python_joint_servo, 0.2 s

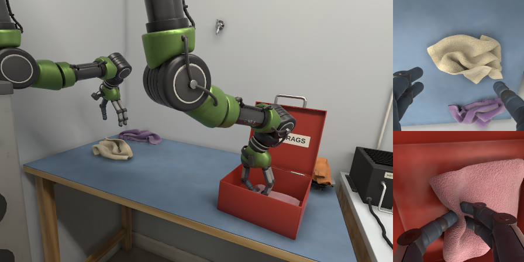R joints 31 6 74 26 -91 64, 438 -410 39, -1 -21 -98, -13 -97 21, 2, tips 0 -9 144, 12 10 146, -12 10 146. L joints -9 1 99 -41 -91 -92, 505 226 166, 14 -1 -99, 17 98 2, 100, tips 0 59 145, 12 -58 147, -12 -58 147. Torso joints 798. Base. Camera -257 -481 397, 89 38 -25, 41 -91 7
right.servo_j([0.544, 0.104, 1.289, 0.453, -1.581, 1.113])
right.gripper.move(0.002)
right.move_thumb(0.000, -0.009, 0.144)
right.move_index(0.012, 0.010, 0.146)
right.move_middle(-0.012, 0.010, 0.146)
left.servo_j([-0.164, 0.012, 1.731, -0.715, -1.587, -1.604])
left.gripper.move(0.100)
left.move_thumb(0.000, 0.059, 0.145)
left.move_index(0.012, -0.058, 0.147)
left.move_middle(-0.012, -0.058, 0.147)
torso.move(0.798)
base.move(0.000, 0.000, 0.000)

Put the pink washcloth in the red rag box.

right.servo_j([0.544, 0.105, 1.284, 0.453, -1.579, 1.111])
right.gripper.move(0.000)
right.move_thumb(0.000, -0.004, 0.141)
right.move_index(0.012, 0.006, 0.143)
right.move_middle(-0.012, 0.006, 0.143)
